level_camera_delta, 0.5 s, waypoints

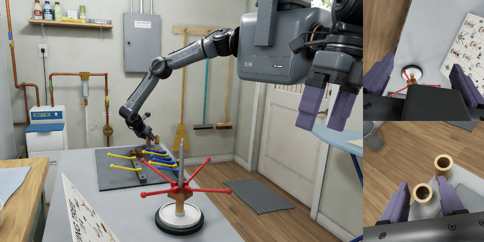R -179 505 1573, 32 68 66, 90 0 -44, 46. L 262 117 486, -16 99 -1, -84 -14 -53, 94. Base. Camera 550, 1 24 97, 100 -4 0

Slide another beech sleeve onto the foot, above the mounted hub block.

R500500500500500500454 L500500500
